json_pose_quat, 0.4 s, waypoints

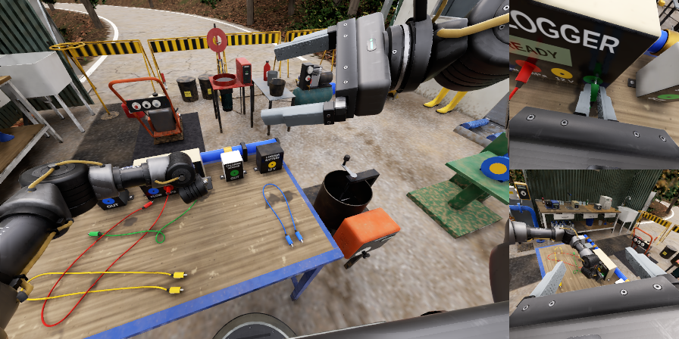R 389 -77 546, 41 87 -28, 87 -29 39, 110. L 647 157 62, 70 13 -70, 18 -98 0, 13. Base. Head -7 45. Camera 129 -11 640, 70 -9 -71, -13 -99 0
{"right": {"position": [0.389, -0.077, 0.546], "rotation": [0.208, -0.572, -0.557, -0.564], "gripper": 0.110}, "left": {"position": [0.647, 0.157, 0.062], "rotation": [0.035, -0.918, -0.083, -0.387], "gripper": 0.013}, "base": [0.000, 0.000, 0.000], "head": [-0.128, 0.787]}

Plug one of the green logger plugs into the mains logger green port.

{"right": {"position": [0.390, -0.077, 0.546]}, "left": {"position": [0.650, 0.158, 0.057], "rotation": [0.035, -0.917, -0.083, -0.388], "gripper": 0.000}}
